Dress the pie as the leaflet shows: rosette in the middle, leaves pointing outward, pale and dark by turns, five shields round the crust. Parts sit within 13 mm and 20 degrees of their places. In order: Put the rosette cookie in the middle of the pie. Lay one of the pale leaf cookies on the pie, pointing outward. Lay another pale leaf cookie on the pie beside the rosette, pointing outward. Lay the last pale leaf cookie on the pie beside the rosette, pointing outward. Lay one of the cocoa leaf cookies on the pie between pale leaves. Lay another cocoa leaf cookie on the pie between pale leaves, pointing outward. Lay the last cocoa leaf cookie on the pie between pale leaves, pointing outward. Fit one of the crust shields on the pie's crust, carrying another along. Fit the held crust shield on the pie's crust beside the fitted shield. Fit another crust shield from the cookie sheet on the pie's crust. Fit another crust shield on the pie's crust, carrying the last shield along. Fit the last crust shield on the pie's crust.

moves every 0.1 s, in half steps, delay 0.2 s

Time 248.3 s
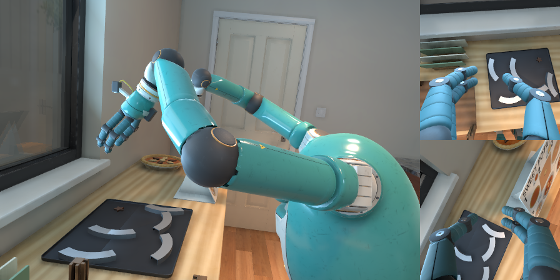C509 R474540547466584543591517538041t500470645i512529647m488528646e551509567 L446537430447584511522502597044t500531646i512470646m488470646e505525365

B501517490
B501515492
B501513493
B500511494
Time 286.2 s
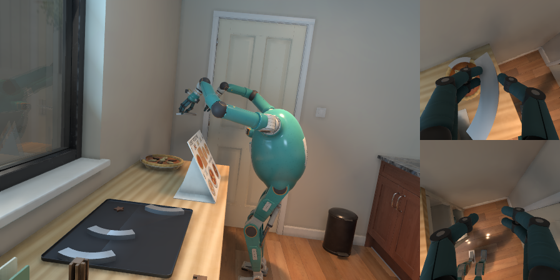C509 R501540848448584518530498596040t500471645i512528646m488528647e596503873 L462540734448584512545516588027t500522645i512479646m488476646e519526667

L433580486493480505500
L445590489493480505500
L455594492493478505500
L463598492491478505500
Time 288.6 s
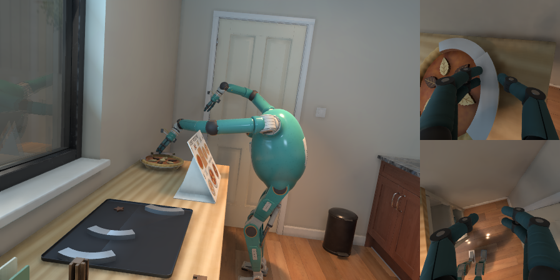C509 R501540848448584517530498596040t500471645i512528646m488528647e596503873 L431606721447577464486533593027t500522645i512479646m488476646e514555688

L499504494516498503500
L498506496518498504500
L498506498518498502500
L496506498514496501500
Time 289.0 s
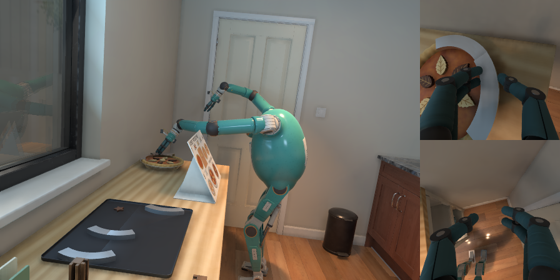C509 R501540848448584517530498596040t500471645i512528646m488528647e596503873 L430607719446579470484525595027t500522645i512479646m488476646e514555685

hold
L500502500502500500500
hold
hold
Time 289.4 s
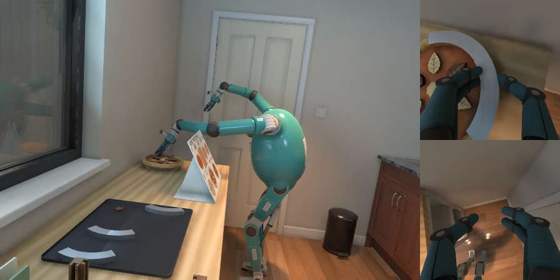C509 R501540848448584517530498596040t500471645i512528646m488528647e596503873 L430608719446581476482517597027t500522645i512479646m488476646e515556681

Lt500497499m500506498
L500502500t500499500m500502500
L500500500t500501500i500499500m500499500
L500496500t500502500i500497500m500498500
L500484500t500503500i500496500m500497500
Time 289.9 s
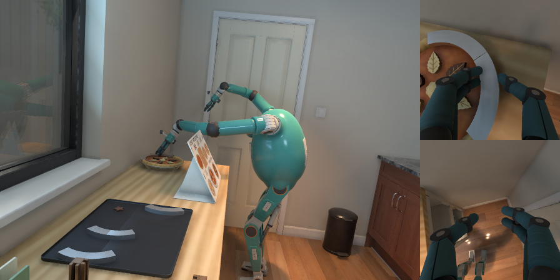C509 R501540848448584518530498596040t500471645i512528646m488528647e596503873 L430608719446581476482517597027t500522645i512479646m488476646e515557681

L500472500t500504500i500495500m500496500
L500460500500502500500t500506500i500493500m500496500
L502446500502506500500t500505500
L504424500504510498500
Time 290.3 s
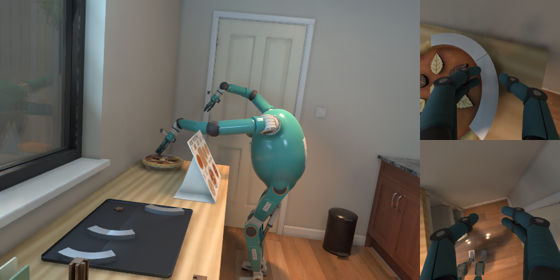C509 R501540848448584518530498596040t500471645i512528646m488528647e596503873 L430605719446581476482517597034t500525645i512476646m488473647e515555681

L506408499504512498500t500502500
L508398503506514499500e502460480
L514396505506516499500
L518396506504516498500
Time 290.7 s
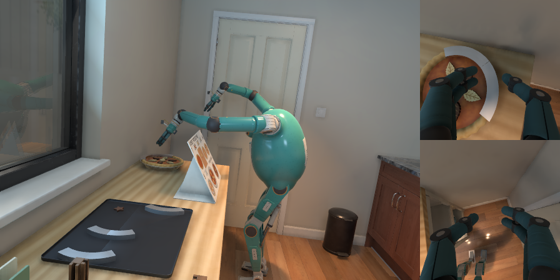C509 R501540848448584517530498596040t500471645i512528646m488528647e596503873 L431589719445581482488514598043t500530645i512470646m488470647e515547677

L521396508504514498500
L529400511506514499500
L539404514506516499500
L550412519504516498500
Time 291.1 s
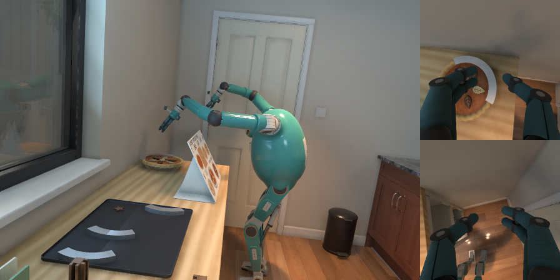C509 R501540848448584517530498596040t500471645i512528646m488528647e596503873 L434566721444583491500510599043t500531645i512470646m488470647e516538673

L560420526504514498500
L572436529506514499500
L583454534506516497500
L585474534504514496500
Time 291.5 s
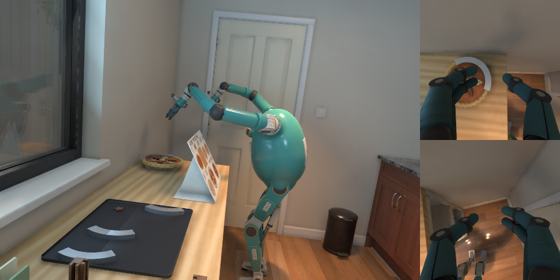C509 R501540848448584517530498596040t500471645i512528646m488528647e596503873 L443548725444583500511507599043t500531645i512470646m488470647e518529670

L577488531504512498500
L546498518502508498500
hold
L500502500
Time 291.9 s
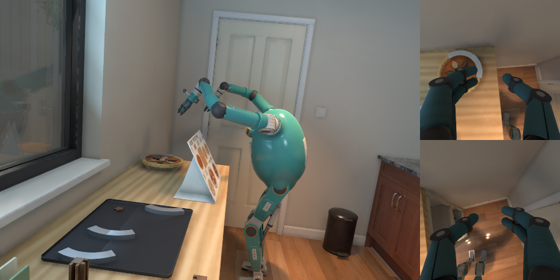C509 R501540848448584517530498596040t500471645i512528646m488528647e596503873 L463539733446583511522502597043t500531645i512470646m488470647e519527666

hold
hold
B500502501
B500505504
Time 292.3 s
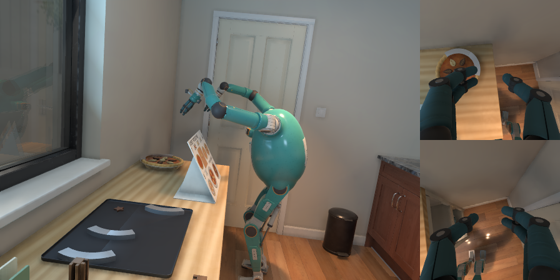C509 R501540848448584517530498596040t500471645i512528646m488528647e596503873 L465539734447584512524502597043t500531645i512470646m488470647e520527666

B500509506
B499514508
B499517511
B499520513
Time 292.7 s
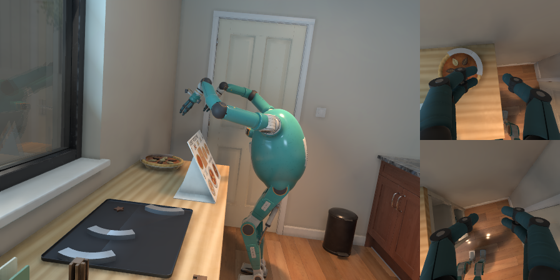C509 R499540844448584517528498596040t500471645i512528646m488528647e594503871 L465539729447584511522502597043t500531645i512470646m488470647e520527663

B499524515
B499527517
B499529519
B499531520
